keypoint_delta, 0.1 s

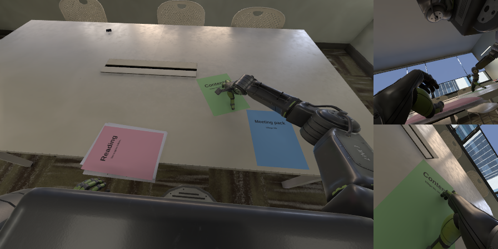R 234 578 544, 15 99 4, -14 -2 99, 96, tips 14 -37 106, 21 130 107, 3 130 108, -13 131 104, -30 124 84. L -289 526 68, 59 27 76, 0 94 -33, 32, tips 15 -23 124, 21 -70 126, 4 -70 125, -12 -70 122, -28 -73 109. Base. Head 5 58. Camera 1324, 0 84 54, 100 0 0

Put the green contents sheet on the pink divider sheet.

R461504468508501508485499504t504501501i500499500m501500500l500501499 L547511492505497498506487496t500500500i500500499m500500500r500500500l500500500 B500500500 E500500
